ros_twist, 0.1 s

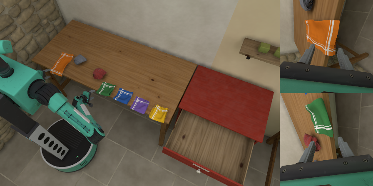R 376 -252 873, 78 0 -62, -62 0 -78, 59. L 384 261 866, 82 0 -57, -57 -2 -82, 59. Base. Camera -219 -1088 2385, 45 27 -85, 46 -88 -4

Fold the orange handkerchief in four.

right_twist: {linear: {x: 0.000, y: 0.000, z: 0.000}, angular: {x: 0.00, y: 0.00, z: 0.00}}
right_gripper: {position: 0.059}
left_twist: {linear: {x: 0.014, y: -0.002, z: -0.034}, angular: {x: 0.00, y: -0.13, z: 0.00}}
left_gripper: {position: 0.059}
cmd_vel: {linear: {x: 0.000, y: 0.000}, angular: {z: 0.00}}
